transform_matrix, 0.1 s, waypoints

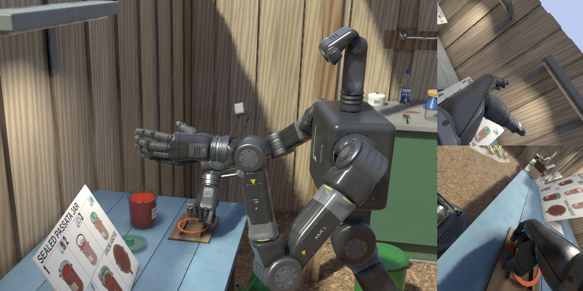R 381 -204 868, -1 0 -100, 19 98 0, 13, tips 17 27 107, 17 66 108, 6 43 74, -10 40 66, -21 39 59. L 498 250 1350, 69 -72 10, -73 -69 1, 96, tips 15 12 123, 21 -106 124, 4 -106 125, -13 -107 122, -28 -104 102. Base. Camera 368 1409 1692, 0 -95 -31, -100 0 2
right matrix: -0.982 0.187 -0.006 0.381 0.187 0.982 0.000 -0.204 0.006 -0.001 -1.000 0.868; gripper: 0.013; thumb: 0.017 0.027 0.107; index: 0.017 0.066 0.108; middle: 0.006 0.043 0.074; ring: -0.010 0.040 0.066; little: -0.021 0.039 0.059
left matrix: -0.059 -0.725 0.686 0.498 0.084 -0.688 -0.721 0.250 0.995 0.015 0.101 1.350; gripper: 0.096; thumb: 0.015 0.012 0.123; index: 0.021 -0.106 0.124; middle: 0.004 -0.106 0.125; ring: -0.013 -0.107 0.122; little: -0.028 -0.104 0.102
base: 0.000 0.000 0.000

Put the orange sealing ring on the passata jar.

right matrix: -0.982 0.186 -0.004 0.381 0.186 0.983 -0.001 -0.204 0.004 -0.002 -1.000 0.856; thumb: 0.017 0.026 0.106; index: 0.017 0.066 0.107; middle: 0.007 0.043 0.074
left matrix: -0.057 -0.725 0.687 0.499 0.081 -0.689 -0.720 0.251 0.995 0.015 0.098 1.349
base: 0.000 -0.001 0.000
